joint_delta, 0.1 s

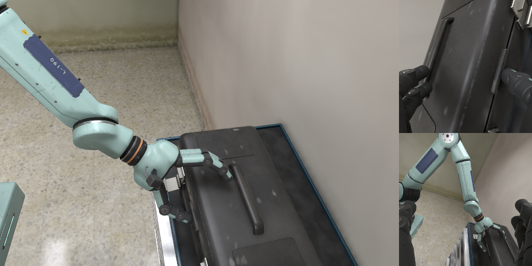R joints -8 -12 -18 109 16 114 -68, 367 -157 521, 0 98 -19, 95 6 31, 152, tips 0 -92 177, 15 90 178, -15 90 178. L joints -33 22 -27 128 -4 -23 38, 670 116 186, 79 -27 -55, -61 -43 -66, 114, tips 0 69 177, 15 -67 178, -15 -68 178. Torso joints 588. Camera 576 -213 794, 13 64 -76, 99 -10 8

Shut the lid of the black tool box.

L505501504501497499503497t500497500i500500500m500500500
